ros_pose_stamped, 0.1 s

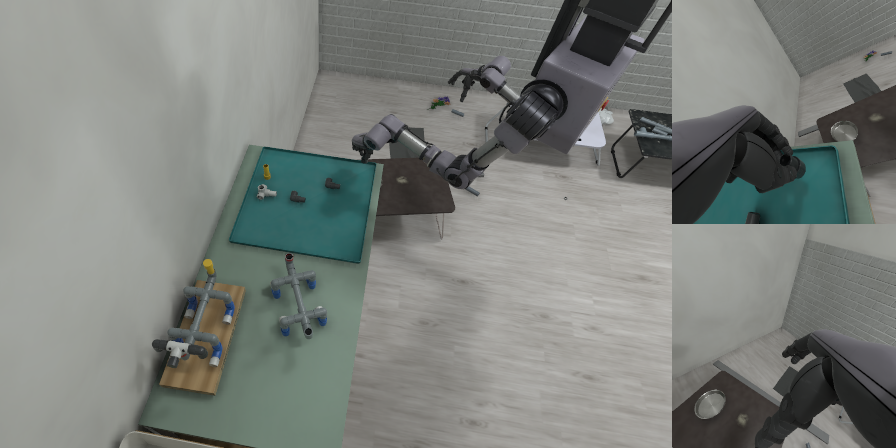R 445 -301 199, 22 27 -94, 79 -61 1, 96, tips 15 -12 123, 26 105 124, 5 106 125, -11 40 66, -27 37 59. L 556 195 118, 0 0 -100, -86 51 0, 12, tips 15 -33 125, 22 -61 126, 5 -59 125, -12 -42 56, -28 -39 51. Base. Camera -123 1268 1428, 35 -46 -82, -77 -63 3
right_pose: {position: {x: 0.4451, y: -0.3009, z: 0.1994}, orientation: {x: -0.882, y: -0.436, z: -0.160, w: 0.073}}
right_gripper: {position: 0.0960}
right_thumb: {thumb_x: 0.0149, thumb_y: -0.0119, thumb_z: 0.1231}
right_index: {index_x: 0.0259, index_y: 0.1054, index_z: 0.1242}
right_middle: {middle_x: 0.0050, middle_y: 0.1063, middle_z: 0.1252}
right_ring: {ring_x: -0.0113, ring_y: 0.0403, ring_z: 0.0662}
right_little: {little_x: -0.0270, little_y: 0.0374, little_z: 0.0591}
left_pose: {position: {x: 0.5562, y: 0.1948, z: 0.1184}, orientation: {x: -0.495, y: 0.869, z: 0.000, w: 0.001}}
left_gripper: {position: 0.0122}
left_thumb: {thumb_x: 0.0145, thumb_y: -0.0326, thumb_z: 0.1246}
left_index: {index_x: 0.0216, index_y: -0.0606, index_z: 0.1256}
left_middle: {middle_x: 0.0050, middle_y: -0.0590, middle_z: 0.1249}
left_ring: {ring_x: -0.0117, ring_y: -0.0421, ring_z: 0.0558}
left_little: {little_x: -0.0276, little_y: -0.0394, little_z: 0.0509}
base: {forward: 0.0000, left: 0.0000, turn_left: 0.000}

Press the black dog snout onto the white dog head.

right_pose: {position: {x: 0.4452, y: -0.3008, z: 0.1995}, orientation: {x: -0.882, y: -0.436, z: -0.160, w: 0.073}}
right_thumb: {thumb_x: 0.0150, thumb_y: -0.0117, thumb_z: 0.1232}
right_index: {index_x: 0.0264, index_y: 0.1054, index_z: 0.1242}
right_middle: {middle_x: 0.0050, middle_y: 0.1065, middle_z: 0.1252}
right_ring: {ring_x: -0.0114, ring_y: 0.0406, ring_z: 0.0658}
right_little: {little_x: -0.0274, little_y: 0.0373, little_z: 0.0585}
left_pose: {position: {x: 0.5563, y: 0.1948, z: 0.1185}, orientation: {x: -0.495, y: 0.869, z: 0.000, w: 0.001}}
left_gripper: {position: 0.0004}
left_thumb: {thumb_x: 0.0174, thumb_y: -0.0554, thumb_z: 0.1166}
left_index: {index_x: 0.0207, index_y: -0.0482, index_z: 0.1211}
left_middle: {middle_x: 0.0050, middle_y: -0.0495, middle_z: 0.1204}
left_ring: {ring_x: -0.0116, ring_y: -0.0421, ring_z: 0.0557}
left_little: {little_x: -0.0273, little_y: -0.0395, little_z: 0.0507}
base: {forward: 0.0001, left: 0.0003, turn_left: 0.000}
